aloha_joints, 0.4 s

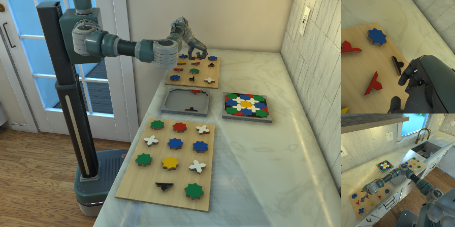R joints 85 27 -85 100 51 -82 72, 590 13 51, -1 0 -100, 100 4 -1, 12, tips 18 28 106, 17 66 108, 7 44 74, -10 41 66, -21 39 60. Torso joints 669. Base. Camera 246 -1253 610, 13 81 -57, 99 -16 -1
[1.489, 0.475, -1.488, 1.753, 0.898, -1.424, 1.264, 0.12, 0.018, 0.028, 0.106, 0.017, 0.066, 0.108, 0.007, 0.044, 0.074, -0.010, 0.041, 0.066, -0.021, 0.039, 0.060, 0.669, 0.000, 0.000, 0.000]

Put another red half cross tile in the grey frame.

[1.458, 0.407, -1.499, 1.690, 0.859, -1.384, 1.253, 0.12, 0.018, 0.028, 0.106, 0.017, 0.066, 0.108, 0.007, 0.044, 0.074, -0.010, 0.041, 0.066, -0.021, 0.039, 0.060, 0.669, 0.000, 0.000, 0.000]
